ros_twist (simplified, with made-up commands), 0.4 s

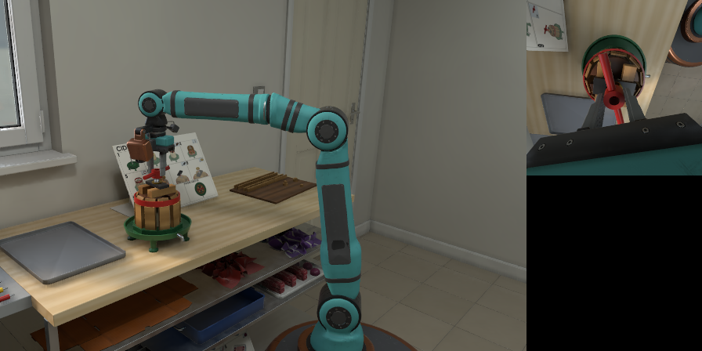R 572 374 244, 0 0 -100, -89 -45 0, 34. Base. Camera -733 1117 671, 70 -66 -28, -68 -74 4

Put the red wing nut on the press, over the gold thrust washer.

twist: {linear: {x: -0.001, y: 0.001, z: -0.007}, angular: {x: 0.00, y: 0.00, z: -0.95}}
gripper: {position: 0.000}
cmd_vel: {linear: {x: 0.000, y: 0.000}, angular: {z: 0.000}}
